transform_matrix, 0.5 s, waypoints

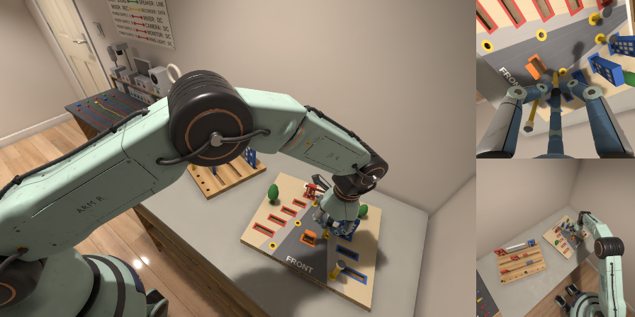R 515 -369 112, 2 1 -100, 61 -79 0, 10, tips 0 -13 146, 13 7 146, -11 6 146. Base. Camera 98 -377 683, 57 47 -67, 62 -79 -3
matrix: 0.790 0.612 0.018 0.515 0.612 -0.790 0.010 -0.369 0.020 0.004 -1.000 0.112; gripper: 0.010; thumb: 0.000 -0.013 0.146; index: 0.013 0.007 0.146; middle: -0.011 0.006 0.146
base: 0.000 0.000 0.000

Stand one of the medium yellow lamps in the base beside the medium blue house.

matrix: 0.791 0.612 0.012 0.522 0.612 -0.791 0.012 -0.373 0.017 -0.003 -1.000 0.109; gripper: 0.000; thumb: 0.001 -0.002 0.140; index: -0.003 -0.004 0.136; middle: 0.000 0.001 0.140
